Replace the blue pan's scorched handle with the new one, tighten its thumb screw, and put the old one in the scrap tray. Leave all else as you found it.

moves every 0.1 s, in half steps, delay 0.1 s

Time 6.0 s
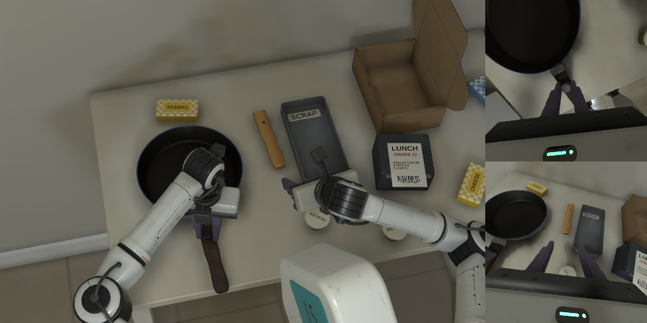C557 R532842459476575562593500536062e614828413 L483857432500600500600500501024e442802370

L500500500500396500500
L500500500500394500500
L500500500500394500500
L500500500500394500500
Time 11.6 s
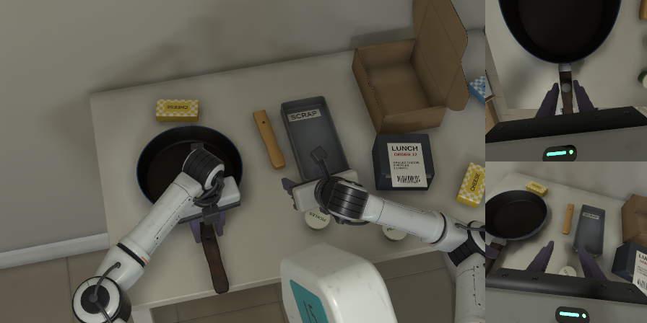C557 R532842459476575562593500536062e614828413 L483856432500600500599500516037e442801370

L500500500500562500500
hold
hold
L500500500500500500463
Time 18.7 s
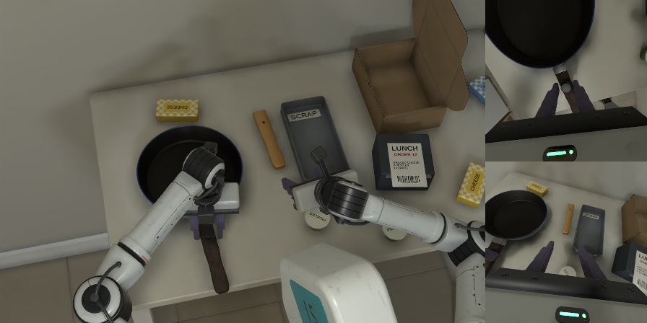C557 R532842459476575562593500536062e614828413 L483856432500600500600500492037e442801370

L500500500
L500500500500500500463
hold
hold
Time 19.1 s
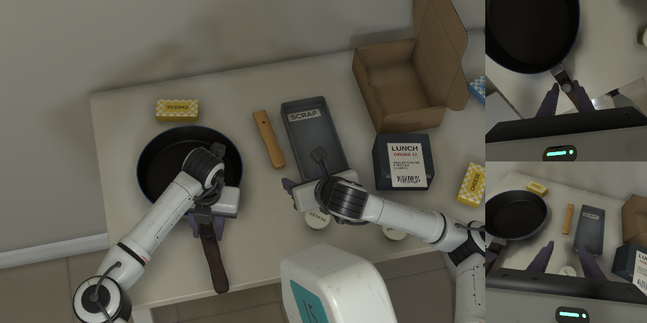C557 R532842459476575562593500536062e614828413 L483856432500600500599500487037e442801370

hold
hold
hold
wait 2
L500500500500454500500
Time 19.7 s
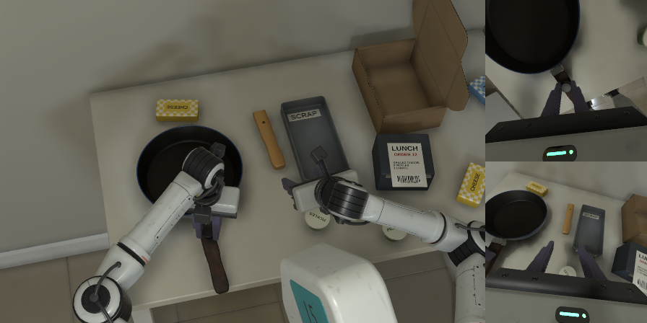C557 R532842459476575562593500536062e614828413 L483856432500600500599500488024e442801370

L500500500500410500500
L500500500500396500500
L500500500500396500500
L500500500500394500500
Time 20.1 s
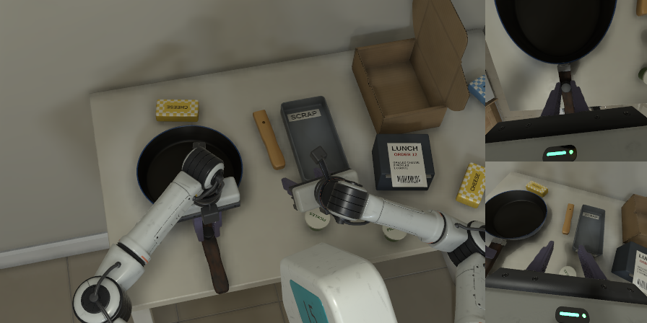C557 R532842459476575562593500536062e614828413 L483856432500600500588500548024e442801370

L500500500500394500500
L500500500500394500500
L500500500500396500500
L500500500500396500500
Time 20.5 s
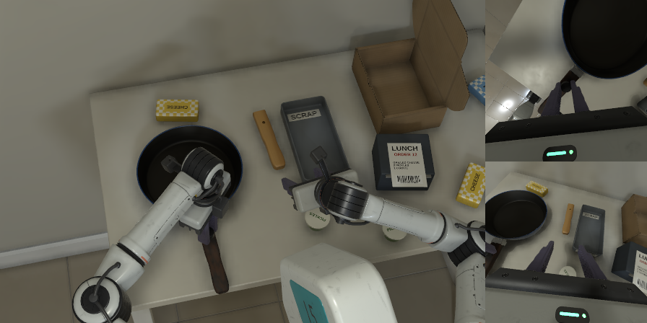C557 R532842459476575562593500536062e614828413 L483856432500600500526500596024e442801370

L500500500500394500500
L500500500500394500500
L500500500500394500500
L500500500500394500500
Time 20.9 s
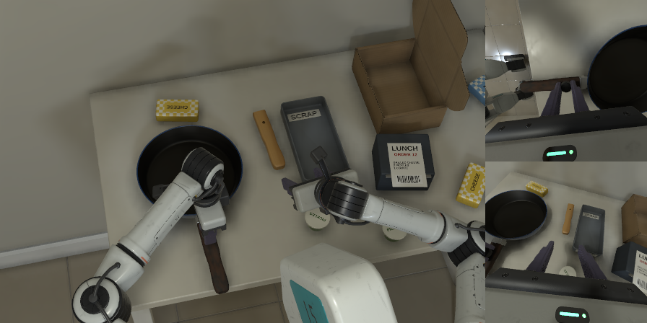C557 R532842459476575562593500536062e614828413 L483856432500600500450500586024e442801370

L500500500500394500500
L500500500500394500500
L500500502500396500500
L500500502500396500500
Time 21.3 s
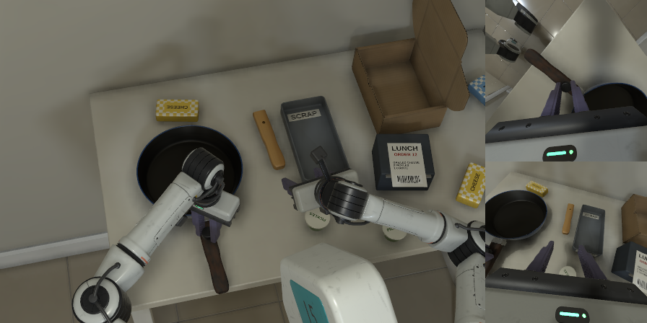C557 R532842459476575562593500536062e614828413 L483856432500600500403500524024e442802370

L500500502500394500500
L500500502500394500500
L500500502500394500500
L500500502500394500500
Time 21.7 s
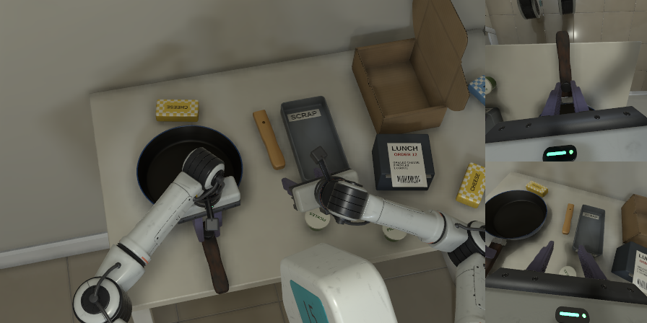C557 R532842459476575562593500536062e614828413 L483856432500600500415500448024e442802370

L500500502500394500500
L500500502500394500500
L500500502500394500500
L500500500500394500500
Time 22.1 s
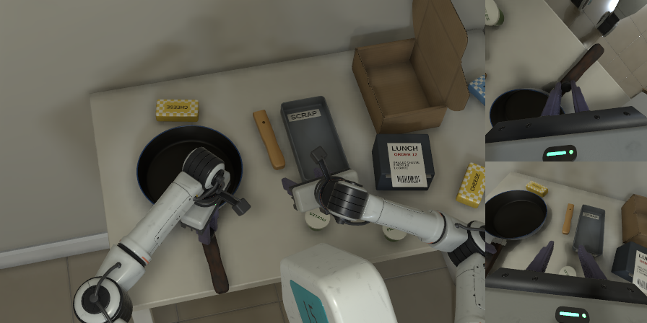C557 R532842459476575562593500536062e614828413 L483856432500600500478500402024e442802370

L500500500500402500513
L500500500500440500500e500506500
L500500500500478500500
hold
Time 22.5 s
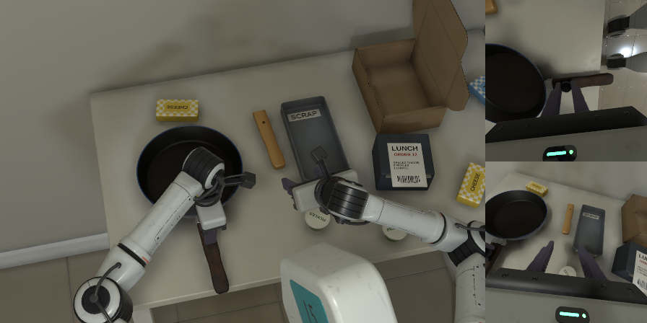C557 R532842459476575562593500536062e614828413 L483856432500600500534500406030e442803370

hold
hold
L500500500500508500500
L500500500500544500500
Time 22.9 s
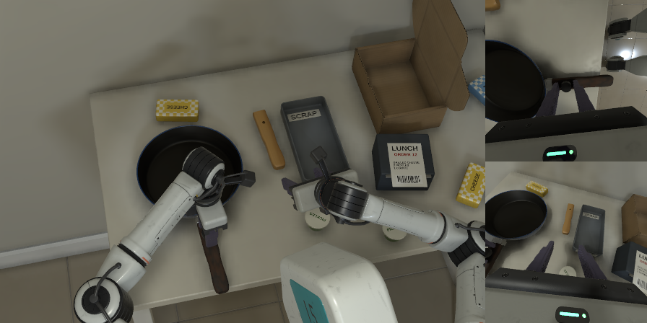C557 R532842459476575562593500536062e614828413 L483856432500600500533500405037e442803370

L500500500500584500500
L500500500500602500500
L500500500500606500500
L500500500500606500500
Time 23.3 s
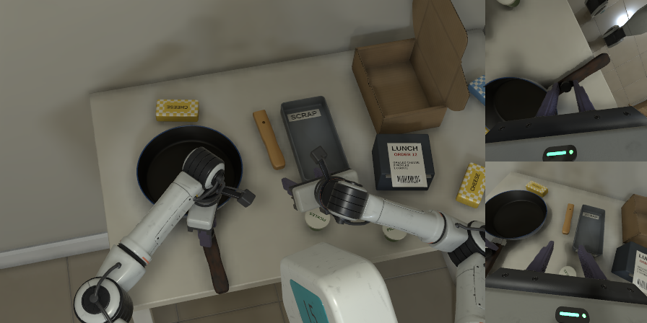C557 R532842459476575562593500536062e614828412 L483856432500600500464500407037e442802370

L498500500500606500500
L498500500500606500500
L500500500500604500500
L500500502500604500500
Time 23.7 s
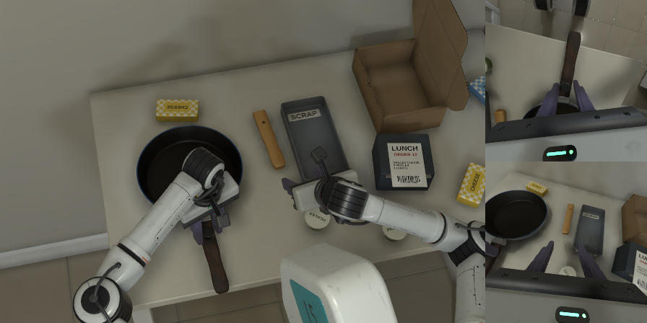C557 R532842459476575562593500536062e614828413 L483856432500600500408500461037e442802370

L500500502500606500500
L500500500500606500500
L500500500500606500500
L500500500500606500500
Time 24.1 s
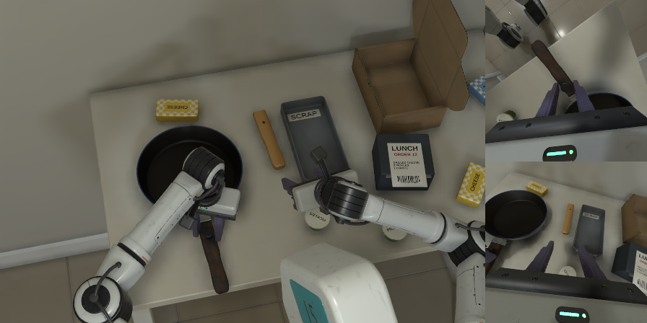C557 R532842459476575562593500536062e614828413 L483856432500600500408500539037e442802370

L500500500500604500500
L500500500498604500500
L500500500498606500500
L502500500500606498500
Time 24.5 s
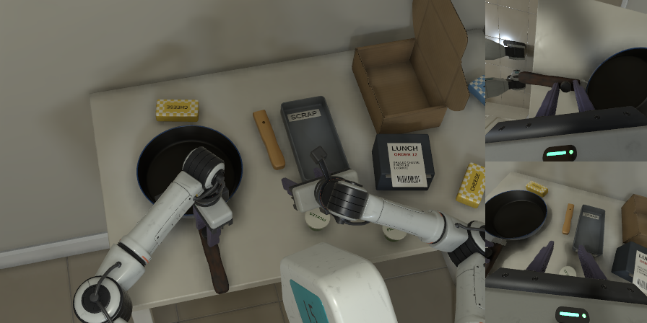C557 R532842459476575562593500536062e614828413 L483856432500600500463500593037e442801370

L500500500500606498500
L500500500500604500500
L500500500500604500500
L500500500500606500500
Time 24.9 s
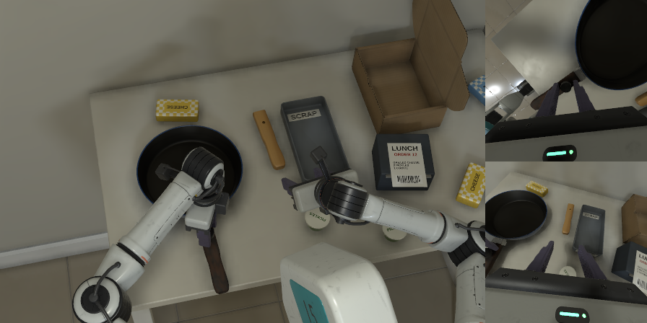C557 R532842459476575562593500536062e614828413 L483856432500600500541500591037e442801370

L500500500500606500500
L500500500500606500500
L500500500500606500500
L500500500500604500500
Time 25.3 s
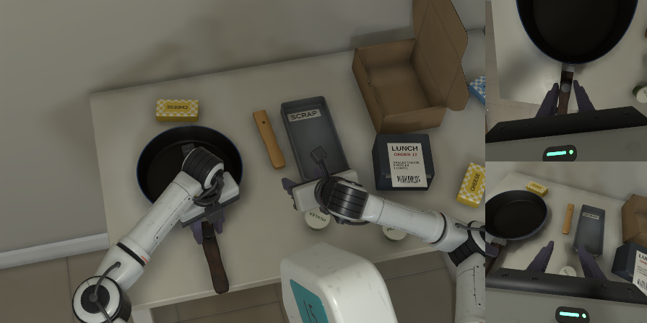C557 R532842459476575562593500536062e614828413 L483856432500600500594500534037e442801370

L500500500500598500500
L500500500500562500500
hold
hold
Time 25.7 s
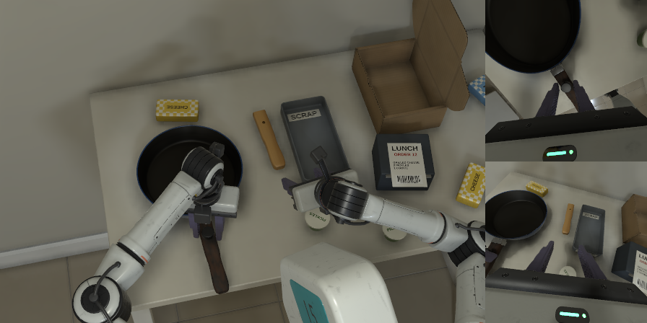C557 R532842459476575562593500536062e614828413 L483856432501600500599499488037e442801370

L500500500500500502463
hold
hold
hold
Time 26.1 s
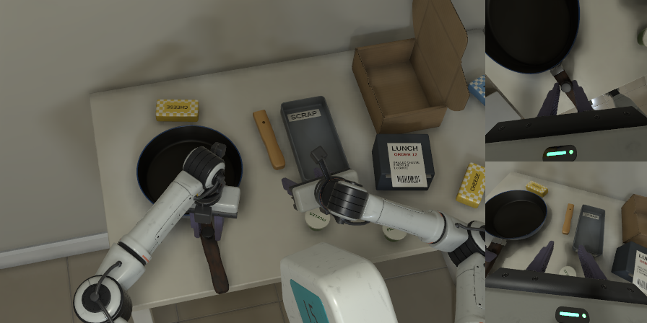C557 R532842459476575562593500536062e614828413 L483856432500600500599500488025e442801370

hold
hold
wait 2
L500500500500454500500
L500500500500410500500
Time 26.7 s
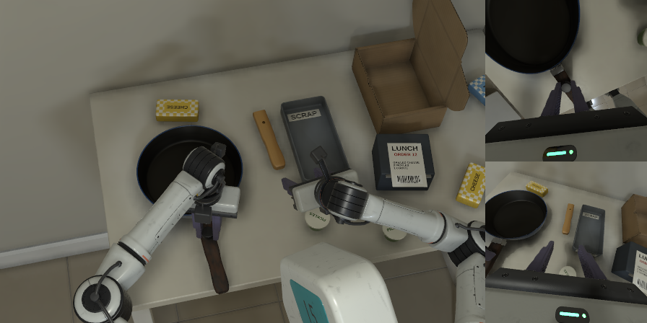C557 R532842459476575562593500536062e614828413 L483856432500600500600500501024e442801370

L500500500500396500500
L500500500500396500500
L500500500500394500500
L500500500500394500500
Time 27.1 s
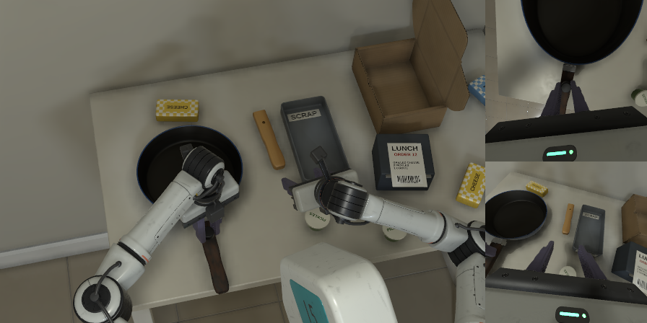C557 R532842459476575562593500536062e614828413 L483856432500600500569500572024e442801370

L500500500502394500500
L500500500500396500500
L500500500500396500500
L500500500500394502500
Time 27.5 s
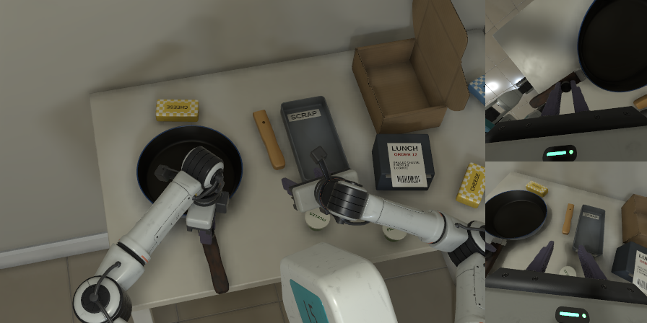C557 R532842459476575562593500536062e614828413 L483856432500600500498500600024e442801370

L500500500500394500500
L500500500500394500500
L500500500500394502500
L500500502500394502500
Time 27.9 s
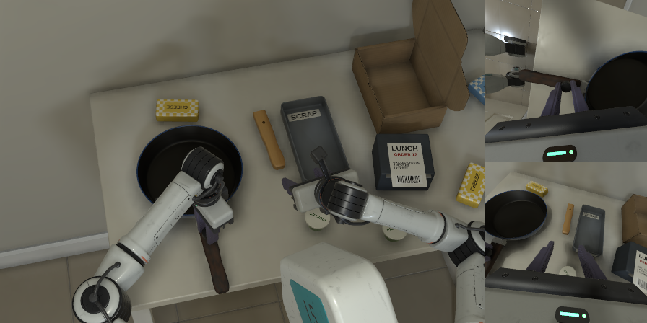C557 R532842459476575562593500536062e614828412 L483856432500600500426500568024e442801370

L500500502500394502500
L500500502500394502500
L500500502500396500500
L500500502500396500500
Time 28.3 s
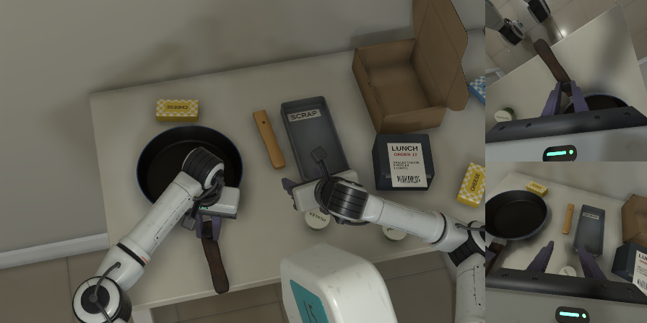C557 R532842459476575562593500536062e614828412 L483856432500600500400500495024e442801370

L498500502500394502500e502508500
L498500502500394500500
L498500502500394500500
L498500502500394502500
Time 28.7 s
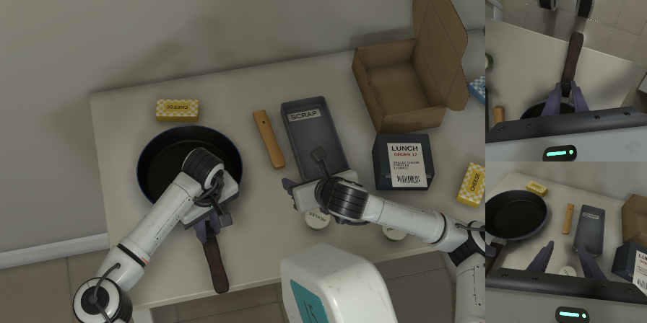C557 R532842459476575562593500536062e614828413 L483856432500600500434501425024e442803370

L500500500500394500500
L500500500500394500500
L498500500498394500500
L500500500498402500513
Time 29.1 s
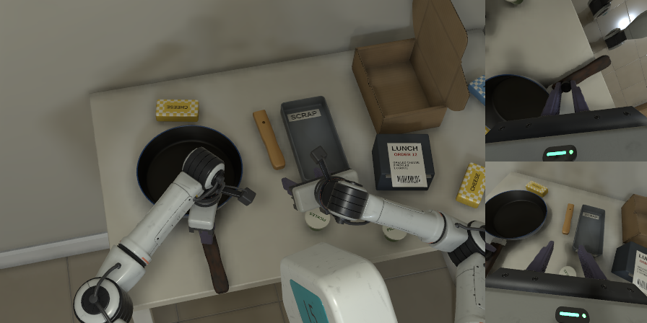C557 R532842459476575562593500536062e614828413 L483856432500600500508500400024e442803370

L500500500500438500500
L500500500
hold
hold
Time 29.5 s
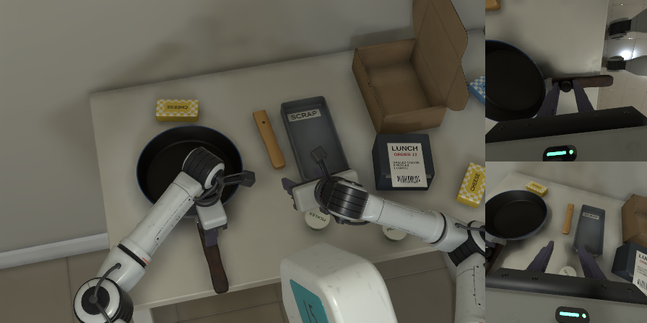C557 R532842459476575562593500536062e614828413 L483856432500600500535500406037e442803370

hold
L500500500500508500500
L500500500500544500500
L500500500500584500500
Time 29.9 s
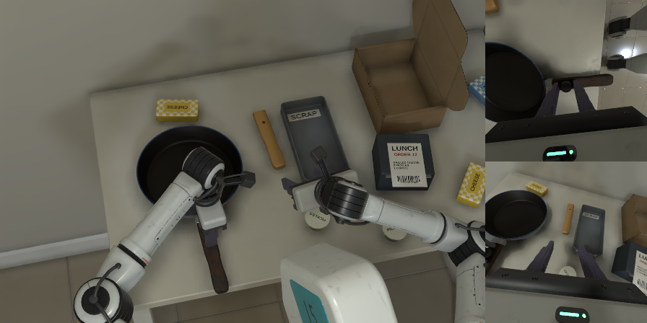C557 R532842459476575562593500536062e614828413 L483856432500600500521500402037e442803370

L500500500500602500500
L500500500500604500500
L500500500500604500500
L500500500500606500500
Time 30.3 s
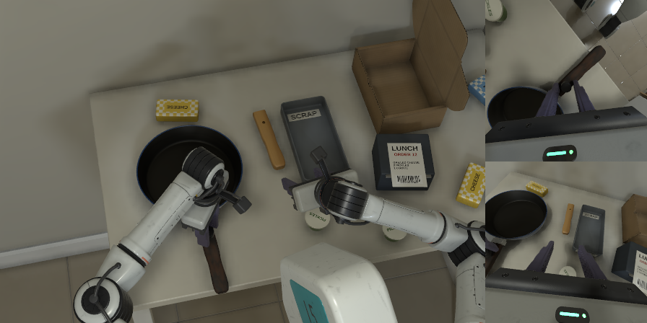C557 R532842459476575562593500536062e614828413 L483856432500600500446500416037e442802370

L500500500500606500500
L500500500500606500500
L500500500500606500500
L500500500500604500500
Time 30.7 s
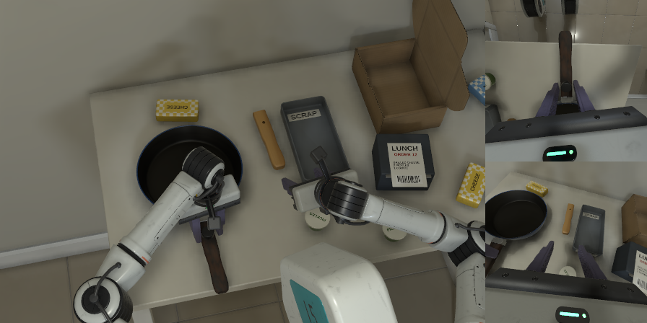C557 R532842459476575562593500536062e614828413 L483856432500600500402500480037e442802370

L500500500500604500500
L500500500500606500500
L500500500500606500500
L500500500500606500500
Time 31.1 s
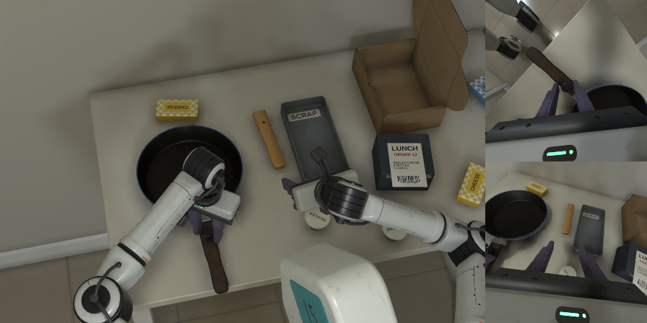C557 R532842459476575562593500536062e614828413 L483856432500600500417500556037e442802370

L500500500500606500500
L500500500500604500500
L500500500500604500500
L500500500498606500500
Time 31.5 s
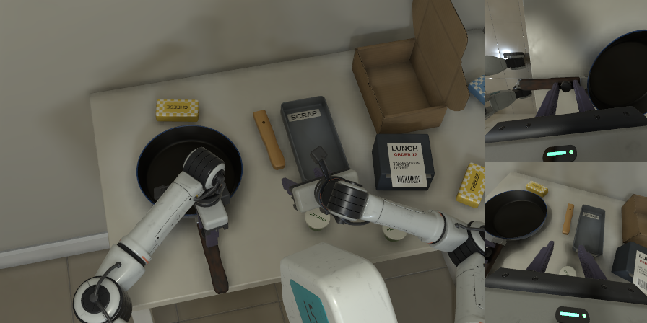C557 R532842459476575562593500536062e614828413 L483856432500600500482500598037e442801370

L500500500498606500500
L500500500500606500500
L500500500500606500500
L500500500500604500500
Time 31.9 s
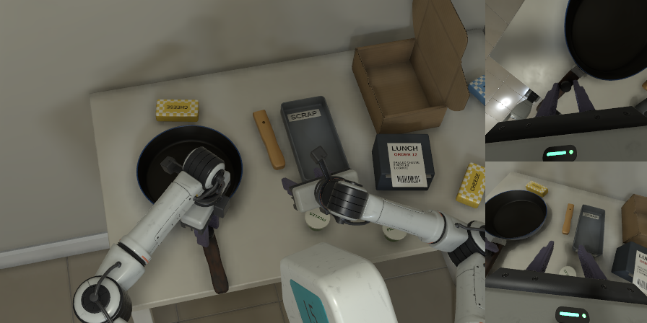C557 R532842459476575562593500536062e614828413 L483856432500600500558500581037e442801370

L500500500500604500500
L500500500500606500500
L500500500498606500500
L500500500498598500500
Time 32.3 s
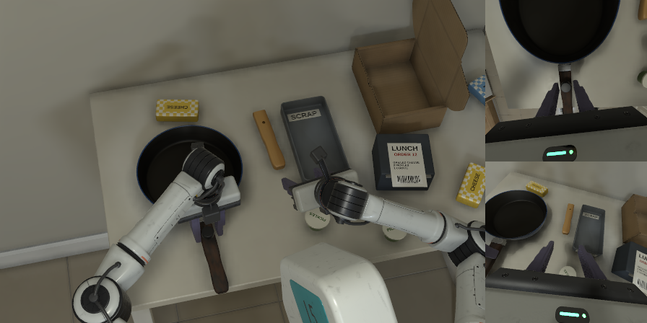C557 R532842459476575562593500536062e614828413 L483856432500600500599500515037e442801370

L500500500500560500500
L500500500502522500500
hold
L498500500500500500463
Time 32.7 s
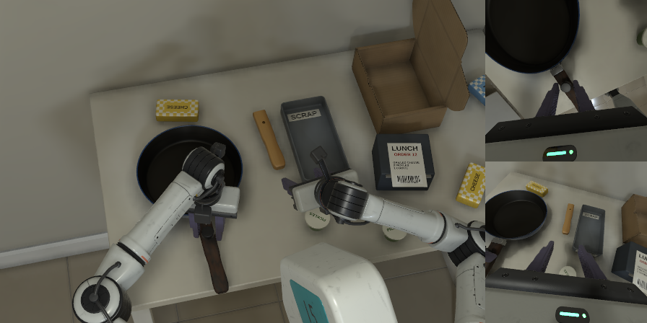C557 R532842459476575562593500536062e614828413 L483856432500600500599500487037e442801370

hold
L500500500
hold
hold
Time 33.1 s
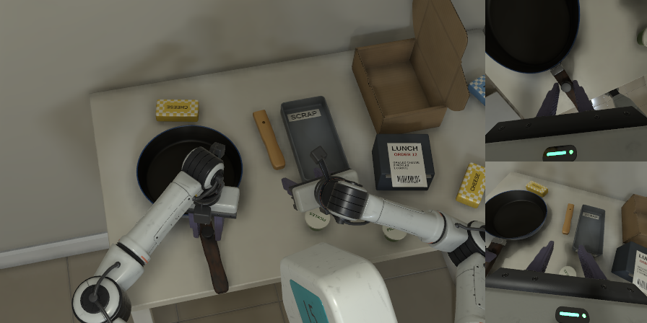C557 R532842459476575562593500536062e614828413 L483856432500600500599500488025e442801370

hold
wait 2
L500500500500454500500
L500500500500410500500
L500500500500396500500
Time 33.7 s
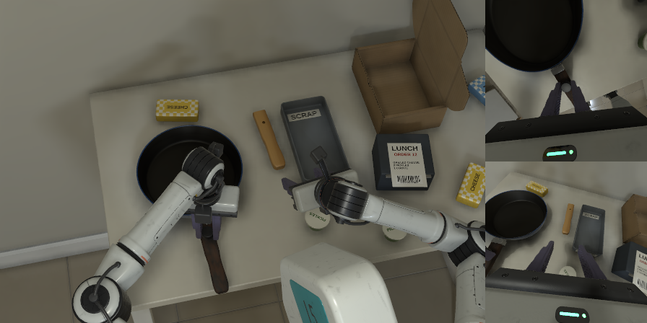C557 R532842459476575562593500536062e614828413 L483856432500600500599500511025e442801370

L500500500500396500500
L500500500500394500500
L500500500500394500500
L500500500500394500500
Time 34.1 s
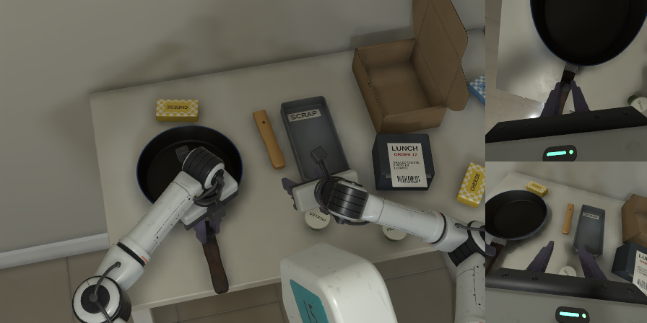C557 R532842459476575562593500536062e614828413 L483856432500600500562500579025e442801370

L500500500500394500500
L500500500500396500500
L500500500500396500500
L500500500500394500500
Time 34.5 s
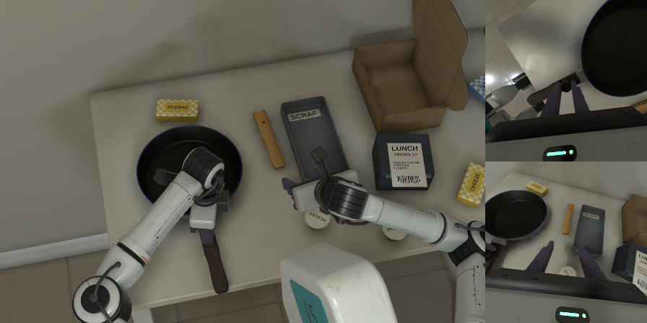C557 R532842459476575562593500536062e614828413 L483856432500600500488500599025e442801370

L500500500500394500500
L500500500500394500500
L500500500500394500500
L500500500500394500500
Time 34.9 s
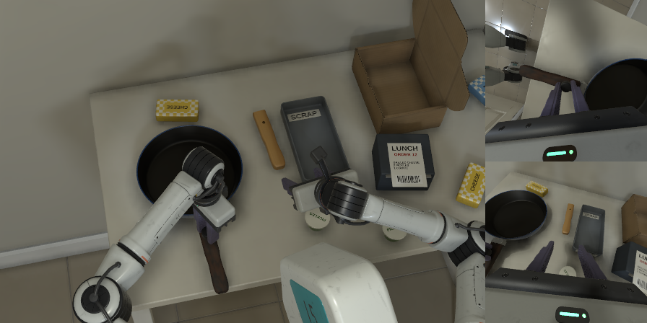C557 R532842459476575562593500536062e614828413 L483856432500600500420500560025e442801370

L500500500500394500500
L500500500500396500500
L500500500500396500500
L500500500500394500500
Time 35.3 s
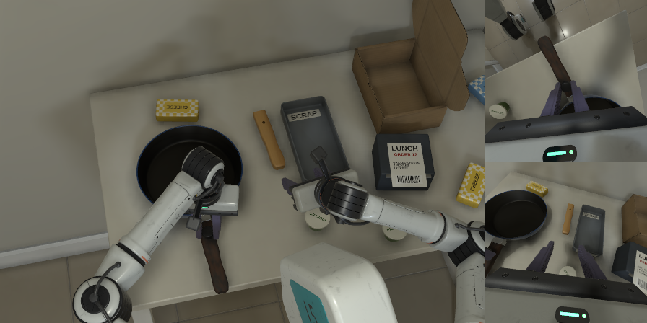C557 R532842459476575562593500536062e614828413 L483856432500600500401500485025e442801370

L500500500500394500500
L500500500500394500500
L500500500500394500500
L500500500500394500500
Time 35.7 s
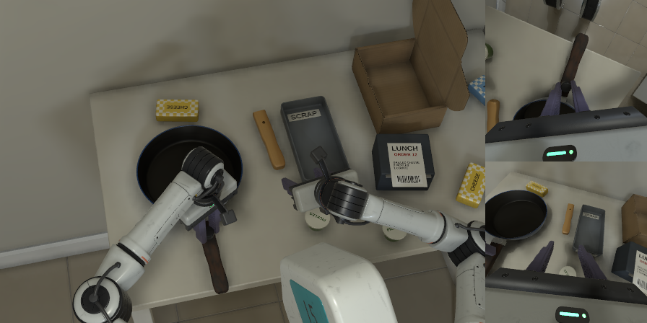C557 R532842459476575562593500536062e614828413 L483856432500600500442500419025e442802370

L500500500500394500500
L500500500500396500500
L500498500500402500500
L500488500500438500500
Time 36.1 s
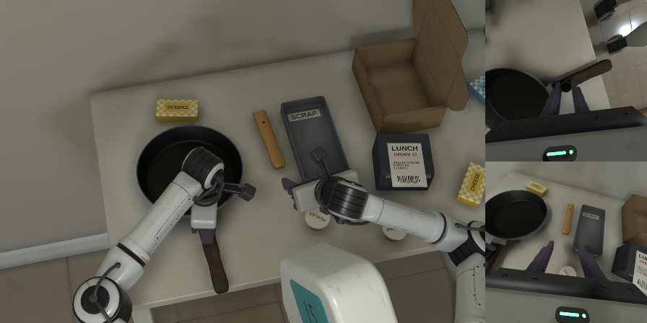C557 R532842459476575562593500536062e614828413 L483855432500600500517500401025e442802370

L500474500
L500448500
L500430500498500500500e511442498
L500440500e513442499
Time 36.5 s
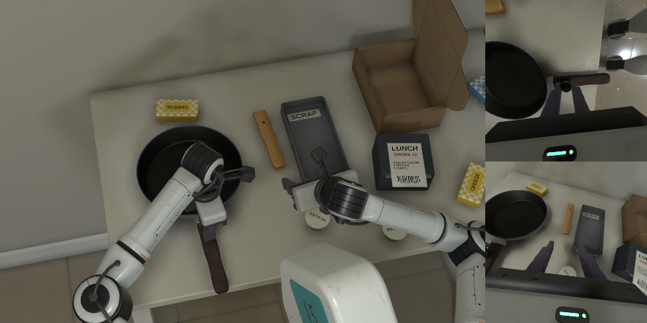C557 R532842459476575562593500536062e614828413 L483847432500600500534500406025e443795370

L502464500e509464498
L500486500
hold
hold
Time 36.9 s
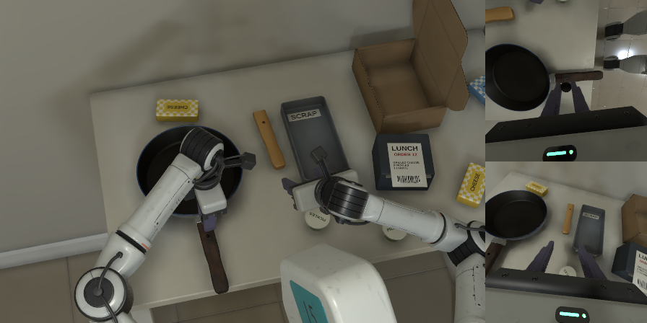C557 R532842459476575562593500536062e614828413 L483840432500600500534500406025e444790370

hold
R472508463477498503500e477478511 L466490525528500504500
R442514423452496505500e452460520 L431480550555500511500
R429512408444496504500e448448521 L417472557563500510500
